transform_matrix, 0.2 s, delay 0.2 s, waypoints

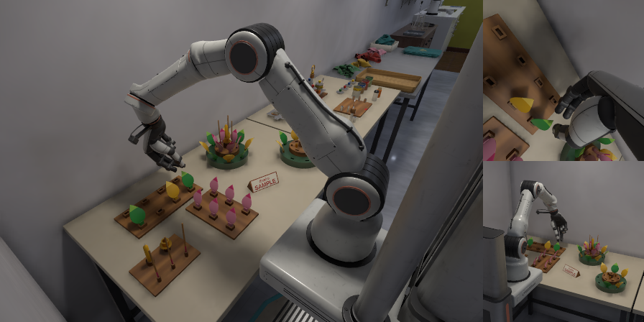R 677 40 110, -43 -42 -80, 85 9 -51, 21, tips 21 45 176, 34 87 178, 9 88 178, -14 57 94, -31 55 84. Base. Camera -41 508 698, 53 -62 -57, -76 -65 -1
matrix: -0.289 0.853 -0.434 0.677 0.902 0.091 -0.422 0.040 -0.321 -0.513 -0.796 0.110; gripper: 0.021; thumb: 0.021 0.045 0.176; index: 0.034 0.087 0.178; middle: 0.009 0.088 0.178; ring: -0.014 0.057 0.094; little: -0.031 0.055 0.084
base: 0.000 0.000 0.000

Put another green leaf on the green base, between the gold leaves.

matrix: -0.289 0.853 -0.434 0.671 0.902 0.091 -0.422 0.039 -0.321 -0.513 -0.796 0.104; gripper: 0.020; index: 0.034 0.087 0.177; middle: 0.009 0.087 0.177; little: -0.030 0.056 0.084
